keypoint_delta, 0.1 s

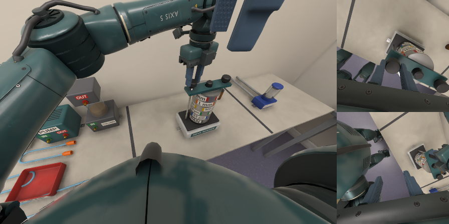R 65 31 144, 0 100 1, -4 -1 100, 50. L 89 239 350, -1 100 -1, 83 1 55, 33. Base. Head -7 50. Camera 551, 0 76 64, 100 0 0

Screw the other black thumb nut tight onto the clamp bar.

R500500500 L500508500473499482528500518 B500500500 E500500
